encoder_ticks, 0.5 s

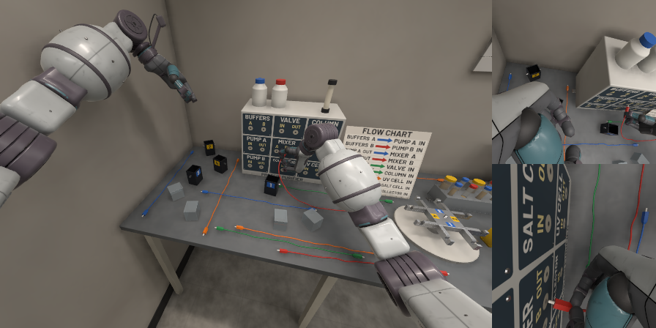R joints 68 26 -19 90 47 -91 157, 901 -210 948, 68 62 -38, -23 -31 -92, 0, tips 24 44 133, 28 62 135, 9 54 87. L joints 116 27 -58 50 97 -98 43, 889 141 1230, -54 -57 -61, -80 12 59, 6, tips 24 -39 133, 27 -77 135, 8 -54 93. Torso joints 441. Base. Camera 222 -6 1413, 81 -6 -58, -7 -100 0
2822,2343,1832,3070,2579,1012,3837,0,24,44,133,28,62,135,9,54,87,3373,2351,1391,2618,3157,930,2537,6,24,-39,133,27,-77,135,8,-54,93,441,0,0,2048

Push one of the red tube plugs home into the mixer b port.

2829,2342,1832,3058,2580,1013,3830,0,25,48,131,29,58,132,9,54,88,3373,2350,1391,2617,3157,930,2537,6,24,-39,133,26,-77,135,8,-54,93,441,0,0,2048
